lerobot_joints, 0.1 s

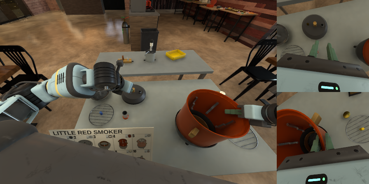R joints 91 83 -70 127 71 -60 -138, 472 -356 248, 50 17 -85, 13 -98 -12, 17. L joints 90 42 -66 126 -132 89 60, 505 141 261, 54 -14 -83, -25 -97 0, 28. Torso joints 422. Base. Head 12 49. Camera 182 16 627, 64 14 -75, 21 -98 0
{"right_j1.pos": 90.5, "right_j2.pos": 83.2, "right_j3.pos": -69.9, "right_j4.pos": 126.8, "right_j5.pos": 70.7, "right_j6.pos": -59.8, "right_j7.pos": -138.0, "right_grip.pos": 15, "left_j1.pos": 89.6, "left_j2.pos": 42.4, "left_j3.pos": -65.5, "left_j4.pos": 126.4, "left_j5.pos": -131.5, "left_j6.pos": 89.4, "left_j7.pos": 59.8, "left_grip.pos": 26, "t1.pos": 422.2, "forward.pos": 0.0, "left.pos": 0.0, "turn_left.pos": 0.0, "pan.pos": 12.0, "tilt.pos": 49.0}

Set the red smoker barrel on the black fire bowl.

{"right_j1.pos": 90.3, "right_j2.pos": 83.3, "right_j3.pos": -70.0, "right_j4.pos": 126.7, "right_j5.pos": 71.1, "right_j6.pos": -59.0, "right_j7.pos": -138.3, "right_grip.pos": 43, "left_j1.pos": 88.0, "left_j2.pos": 46.9, "left_j3.pos": -64.6, "left_j4.pos": 123.9, "left_j5.pos": -128.4, "left_j6.pos": 85.0, "left_j7.pos": 53.5, "left_grip.pos": 41, "t1.pos": 422.1, "forward.pos": 0.1, "left.pos": -0.2, "turn_left.pos": 0.0, "pan.pos": 11.9, "tilt.pos": 49.0}
